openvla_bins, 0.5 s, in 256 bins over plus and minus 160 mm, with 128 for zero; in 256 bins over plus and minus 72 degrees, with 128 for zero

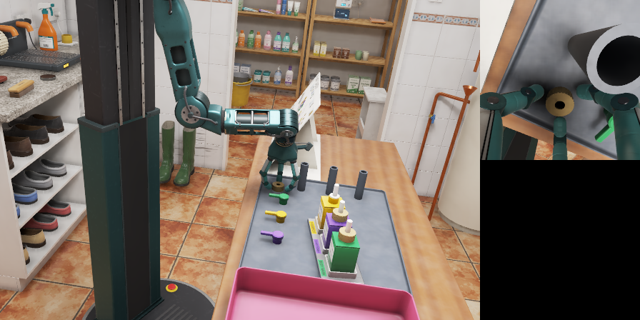R 123 75 1401, -7 90 43, -13 42 -90, 50, tips 0 -33 152, 29 17 153, -29 17 152. Base. Camera 692, 7 -90 -44

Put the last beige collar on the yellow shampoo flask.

128 128 128 128 128 128 68 128 132 128 124 126 128 131 126 128 128 128 128
